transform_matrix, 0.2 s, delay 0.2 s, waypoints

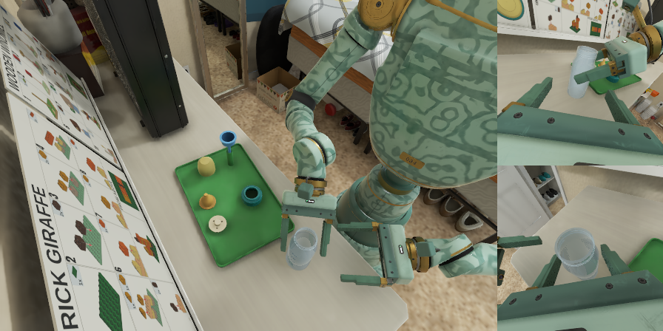R 515 -71 87, 65 46 -61, 58 -82 0, 75. L 464 0 90, 58 -79 -21, -81 -59 0, 100. Base. Camera 750 -9 692, -42 -40 -81, -68 73 -1
right matrix: 0.494 0.578 0.650 0.515 0.354 -0.816 0.457 -0.071 0.794 0.004 -0.608 0.087; gripper: 0.075
left matrix: 0.123 -0.807 0.578 0.464 -0.167 -0.591 -0.789 0.000 0.978 0.001 -0.207 0.090; gripper: 0.100
base: 0.000 0.000 0.000

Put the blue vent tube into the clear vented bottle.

right matrix: 0.543 0.502 0.673 0.486 0.310 -0.865 0.395 -0.098 0.781 -0.006 -0.625 0.137
left matrix: 0.123 -0.807 0.578 0.463 -0.167 -0.591 -0.789 0.000 0.978 0.001 -0.207 0.090
